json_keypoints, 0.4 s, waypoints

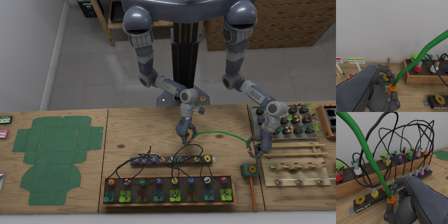R 478 9 98, 45 40 -80, 69 -72 3, 6, tips 20 31 107, 24 60 109, 7 45 63, -10 43 56, -22 42 51. L 550 277 139, 20 -59 -78, -96 -29 -2, 5, tips 20 -32 107, 25 -60 109, 7 -45 63, -10 -43 56, -22 -42 51. Base. Camera 734 -61 1143, -37 -4 -93, 2 100 -5
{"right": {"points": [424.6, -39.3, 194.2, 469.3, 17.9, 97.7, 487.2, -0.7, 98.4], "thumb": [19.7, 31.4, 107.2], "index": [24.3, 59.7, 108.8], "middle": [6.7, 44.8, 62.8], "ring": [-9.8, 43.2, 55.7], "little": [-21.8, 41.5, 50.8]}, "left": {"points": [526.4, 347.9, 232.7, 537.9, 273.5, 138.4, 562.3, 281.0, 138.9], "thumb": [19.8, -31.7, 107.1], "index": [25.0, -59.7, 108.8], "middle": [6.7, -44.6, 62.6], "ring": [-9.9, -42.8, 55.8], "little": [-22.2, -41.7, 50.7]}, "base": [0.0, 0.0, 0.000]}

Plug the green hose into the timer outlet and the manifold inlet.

{"right": {"points": [437.3, 26.8, 198.0, 504.2, 72.1, 108.7, 513.5, 54.4, 109.0], "thumb": [22.7, 43.4, 100.2], "index": [20.9, 44.5, 99.6], "middle": [6.7, 44.1, 63.4], "ring": [-9.9, 43.4, 55.6], "little": [-21.4, 41.0, 51.3]}, "left": {"points": [531.7, 365.3, 241.3, 569.9, 291.3, 154.3, 586.7, 302.0, 154.9], "thumb": [22.2, -43.2, 100.8], "index": [21.1, -46.0, 100.9], "middle": [6.7, -43.9, 63.4], "ring": [-10.4, -42.7, 55.9], "little": [-21.1, -41.3, 51.2]}, "base": [0.1, 0.1, 0.000]}
